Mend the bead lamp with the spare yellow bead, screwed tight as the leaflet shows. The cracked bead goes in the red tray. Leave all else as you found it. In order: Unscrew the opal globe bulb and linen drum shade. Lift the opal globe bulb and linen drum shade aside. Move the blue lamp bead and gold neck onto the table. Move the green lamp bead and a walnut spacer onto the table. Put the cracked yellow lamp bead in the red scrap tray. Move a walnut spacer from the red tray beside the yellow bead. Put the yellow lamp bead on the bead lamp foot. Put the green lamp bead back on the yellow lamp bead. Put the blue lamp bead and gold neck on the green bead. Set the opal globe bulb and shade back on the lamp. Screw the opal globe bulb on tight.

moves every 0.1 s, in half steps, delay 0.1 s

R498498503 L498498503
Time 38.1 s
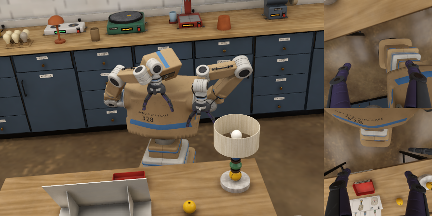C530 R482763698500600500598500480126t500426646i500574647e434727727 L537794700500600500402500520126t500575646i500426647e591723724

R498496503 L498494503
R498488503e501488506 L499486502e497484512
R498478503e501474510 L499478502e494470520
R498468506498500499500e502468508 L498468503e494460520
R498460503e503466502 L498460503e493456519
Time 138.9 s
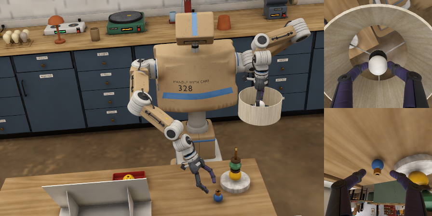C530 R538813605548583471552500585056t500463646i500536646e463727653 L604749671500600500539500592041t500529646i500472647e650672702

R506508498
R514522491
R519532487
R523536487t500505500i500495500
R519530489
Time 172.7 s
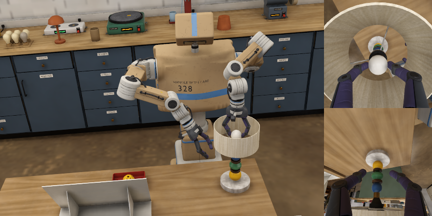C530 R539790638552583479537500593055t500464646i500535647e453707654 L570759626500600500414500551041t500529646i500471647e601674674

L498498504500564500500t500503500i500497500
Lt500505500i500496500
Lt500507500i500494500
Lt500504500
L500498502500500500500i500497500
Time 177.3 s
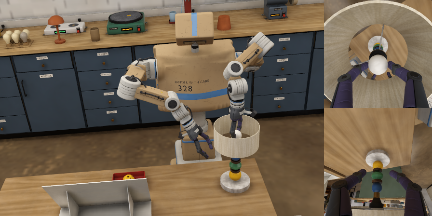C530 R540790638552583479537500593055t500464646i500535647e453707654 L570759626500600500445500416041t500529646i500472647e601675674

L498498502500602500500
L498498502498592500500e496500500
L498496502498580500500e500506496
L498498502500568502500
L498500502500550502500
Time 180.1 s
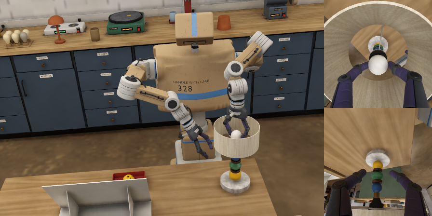C530 R539790638552583479537500593055t500464646i500535647e453707654 L570759626500600500418500558041t500529646i500472647e600674674

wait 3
R498496502 Lt500484496i500524492
R486492507 L498498502t500492498i500512497
R473488514 Lt500501500i500500501
R459482518 Lt500502500i500498500
R451478521 L498496504t500504500i500496500
R457480518 L498494504t500510500i500490499
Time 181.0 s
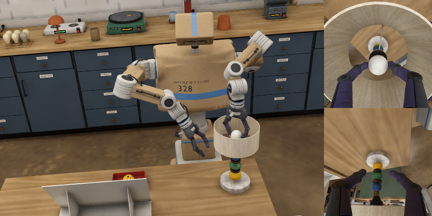C530 R534788640552583479537500593055t500464646i500535647e448706656 L570759626500600500418500558045t500531646i500470647e600674674

R467486516 L500488504t500508500i500489499
R483492511 L502474504i500493499
L502454504t500501500i500498500
L502432502
L500420504
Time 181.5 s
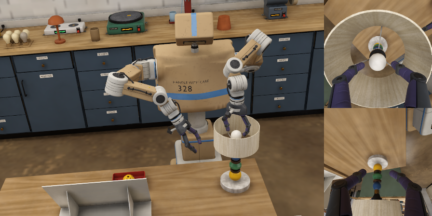C530 R526785643552583479537500593055t500464646i500535647e440704658 L569754626500600500418500558063t500540646i500460646e599671677

L501422514500496500500
L499430524500494500500
L500438532500492500500
L500446534502492500500
L501460526
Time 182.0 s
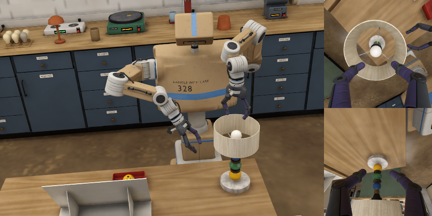C530 R526785643552583479537500593055t500464646i500535647e440704658 L569734630500600499416500555062t500540646i500461647e596663686

L501476516500498500500
L501490510
hold
hold
hold
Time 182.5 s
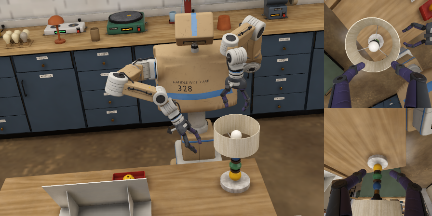C530 R527785643552583479537500593055t500464646i500535647e440704658 L569728634500600500415500553062t500540646i500461647e595660690

hold
hold
hold
L502498502
hold
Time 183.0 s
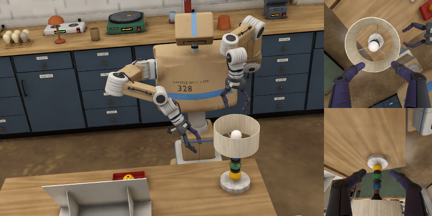C530 R527785643552583479537500593055t500464646i500535647e440704658 L569728634500600500415500553062t500540646i500461647e595660690

hold
hold
hold
hold
hold
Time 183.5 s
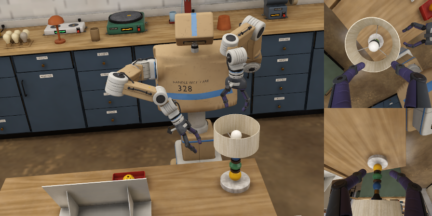C530 R527785643552583479537500593055t500464646i500535647e440704658 L569728634500600500415500553062t500540646i500461647e595660690

done
